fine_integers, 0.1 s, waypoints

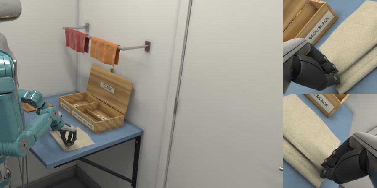R 356 -33 835, 0 -1 -100, 99 16 0, 0, tips 14 40 125, 22 50 125, 5 48 125. L 337 156 836, 0 1 -100, -100 -6 0, 0, tips 15 -39 125, 21 -51 126, 4 -47 125. Base. Camera -52 -1382 1675, 49 80 -36, 87 -49 9
35563,-3258,83521,20283,23952,-106,0,1442,3981,12465,2181,4968,12549,461,4826,12457,33674,15571,83593,-22901,21477,83,0,1517,-3870,12480,2127,-5067,12571,376,-4660,12537,0,0,0

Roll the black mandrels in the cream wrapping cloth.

36944,-3149,83340,20181,24014,49,0,2068,7830,10217,1694,2263,10978,506,3665,11744,34982,15728,83401,-22844,21450,24,0,2038,-7826,10303,1782,-2470,11076,502,-3355,11662,1,-1,-5
